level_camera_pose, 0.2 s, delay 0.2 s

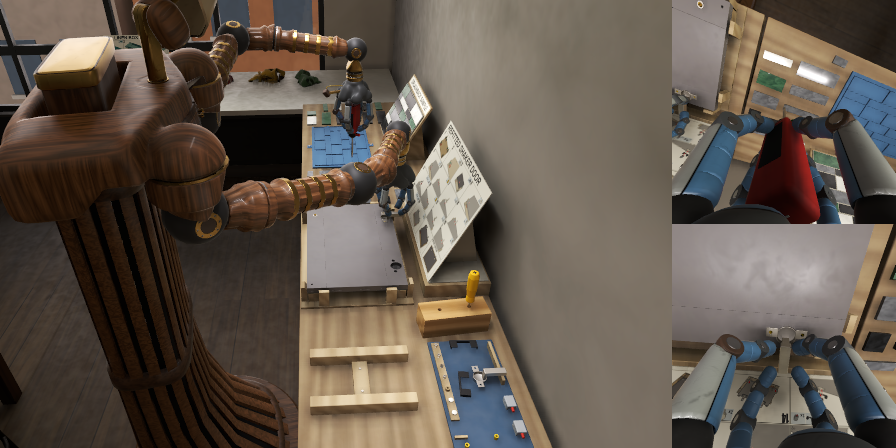R 194 991 1526, 0 100 0, 61 0 79, 40, tips 0 -30 179, 30 0 179, 0 30 179, -30 0 179. L 60 816 1818, -1 100 -1, -93 -1 38, 35, tips 0 29 177, 30 -3 177, 2 -26 176, -25 -2 176. Base. Camera 1097, 0 57 82, 100 1 0
R548748631500600500561500579040t500500500i500500500m500500500r500500500 L515704705499600499407499538035t500500500i500500500m500500500r500500500 B500500500

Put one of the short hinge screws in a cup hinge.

R544738622500600500561500579039m500499500r500500499 L515704704499600499407499538021t498476486i466499480m502535477r535500477
